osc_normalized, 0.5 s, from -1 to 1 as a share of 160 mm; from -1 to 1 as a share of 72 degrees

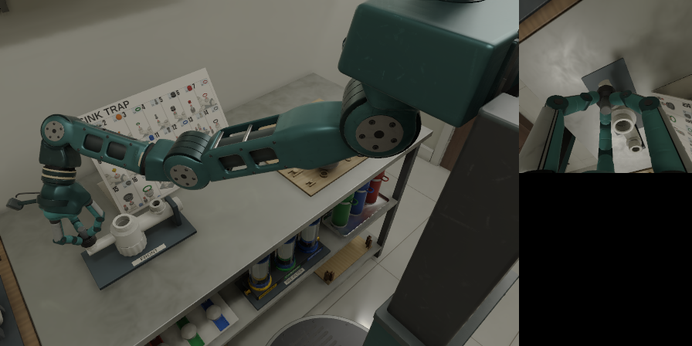R 489 410 138, 1 0 -100, 57 -82 0, 17, tips 0 -20 151, 14 8 150, -13 8 149. Base. Camera -164 406 783, 58 -45 -68, -62 -78 -2

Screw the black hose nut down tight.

[-0.001, -0.002, -0.003, -0.006, -0.003, -0.812, 0.53, 0.000, -0.052, 0.024, 0.101, 0.058, 0.049, -0.102, 0.063, 0.049, 0.000, 0.000, 0.000]
